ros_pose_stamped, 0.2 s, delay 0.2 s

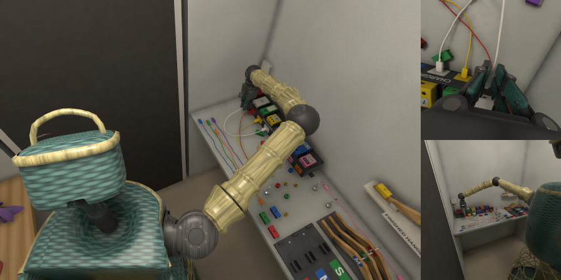R 861 -500 110, -1 -1 -100, 90 43 -1, 13. Base. Camera -157 -211 1180, 58 -6 -81, -2 -100 6
pose: {position: {x: 0.8610, y: -0.5000, z: 0.1095}, orientation: {x: -0.533, y: -0.846, z: 0.004, w: 0.001}}
gripper: {position: 0.0130}
base: {forward: 0.0000, left: 0.0000, turn_left: 0.000}

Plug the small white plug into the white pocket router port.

pose: {position: {x: 0.8701, y: -0.5151, z: 0.1019}, orientation: {x: -0.532, y: -0.846, z: 0.002, w: -0.002}}
gripper: {position: 0.0000}
base: {forward: 0.0001, left: 0.0000, turn_left: 0.000}
